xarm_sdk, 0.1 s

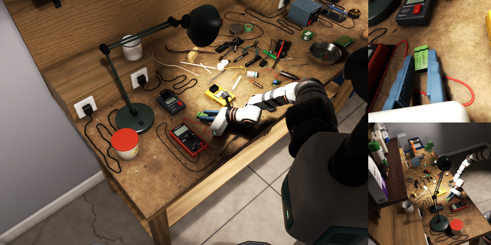R 318 -532 21, 83 -36 -42, -40 -92 -1, 25. Camera 313 305 1011, 7 -62 -78, -100 -10 -2
arm.set_servo_cartesian([317.8, -532.3, 20.5, -178.4, -64.9, -25.0])
arm.set_gripper_position(225)

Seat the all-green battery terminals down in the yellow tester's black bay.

arm.set_servo_cartesian([318.2, -531.5, 20.3, -178.5, -64.9, -24.9])
arm.set_gripper_position(1)
